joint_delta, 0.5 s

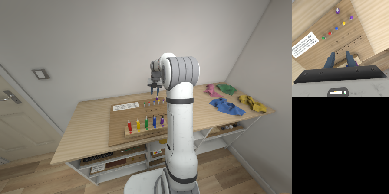R joints 7 25 87 0 68 20, 617 -66 218, -1 -1 -100, -45 -89 1, 36. Torso joints 494. Base. Camera 9 132 679, 77 -16 -62, -20 -98 0

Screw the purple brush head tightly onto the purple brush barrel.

R535722215501559018500 B500500500
